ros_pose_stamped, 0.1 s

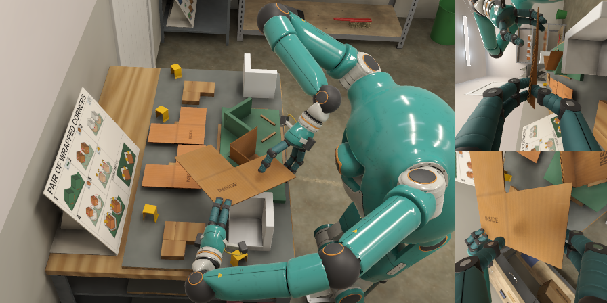R 390 50 234, 55 25 -80, -73 -33 -60, 85, tips 0 -52 146, 12 50 147, -12 50 147. L 543 152 229, -35 -94 0, 0 0 -100, 0, tips 0 6 144, 12 -7 146, -12 -7 146. Base. Camera 687 930 1228, -13 -69 -71, -99 15 4
right_pose: {position: {x: 0.3900, y: 0.0504, z: 0.2344}, orientation: {x: -0.798, y: 0.514, z: -0.171, w: 0.264}}
right_gripper: {position: 0.0846}
right_thumb: {thumb_x: 0.0000, thumb_y: -0.0515, thumb_z: 0.1460}
right_index: {index_x: 0.0115, index_y: 0.0504, index_z: 0.1468}
right_middle: {middle_x: -0.0115, middle_y: 0.0500, middle_z: 0.1468}
left_pose: {position: {x: 0.5433, y: 0.1520, z: 0.2292}, orientation: {x: -0.127, y: -0.696, z: 0.695, w: 0.125}}
left_gripper: {position: 0.0000}
left_thumb: {thumb_x: 0.0000, thumb_y: 0.0064, thumb_z: 0.1439}
left_index: {index_x: 0.0115, index_y: -0.0072, index_z: 0.1460}
left_middle: {middle_x: -0.0115, middle_y: -0.0068, middle_z: 0.1456}
base: {forward: 0.0000, left: 0.0000, turn_left: 0.000}

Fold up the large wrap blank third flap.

right_pose: {position: {x: 0.3961, y: 0.0493, z: 0.2690}, orientation: {x: -0.807, y: 0.520, z: -0.154, w: 0.235}}
right_gripper: {position: 0.0853}
right_thumb: {thumb_x: 0.0000, thumb_y: -0.0515, thumb_z: 0.1461}
right_middle: {middle_x: -0.0115, middle_y: 0.0510, middle_z: 0.1467}
left_pose: {position: {x: 0.5430, y: 0.1519, z: 0.2293}, orientation: {x: -0.127, y: -0.696, z: 0.696, w: 0.125}}
left_thumb: {thumb_x: 0.0000, thumb_y: -0.0216, thumb_z: 0.1258}
left_index: {index_x: 0.0115, index_y: 0.0177, index_z: 0.1319}
left_middle: {middle_x: -0.0115, middle_y: 0.0166, middle_z: 0.1325}
base: {forward: -0.0002, left: 0.0002, turn_left: 0.000}
